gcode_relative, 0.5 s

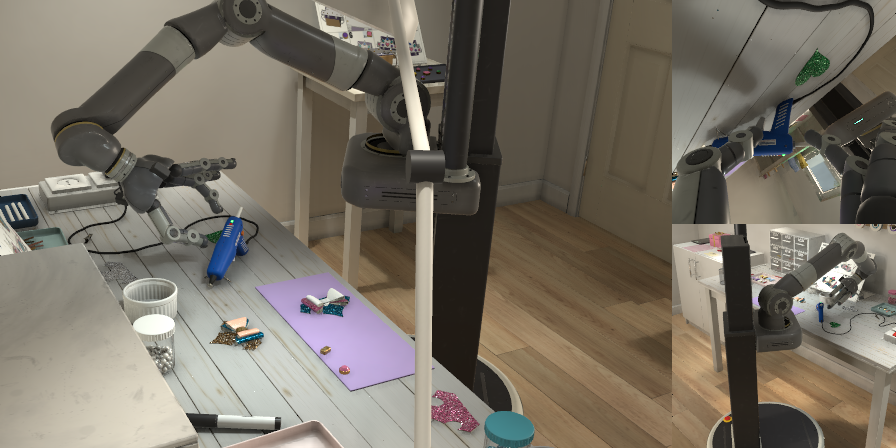R 411 322 827, -75 -22 -62, -18 -84 52, 56, tips 0 -41 176, 30 123 158, 0 38 178, -30 124 157. Base. Camera 74 1805 1478, 5 -92 -39, -100 -8 4

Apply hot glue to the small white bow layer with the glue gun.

G91 G1 X-2.2 Y17.4 Z34.4 A9.9 B-12.8 C39.7 S55.9
M100 (index) 0.0 0.6 -1.1
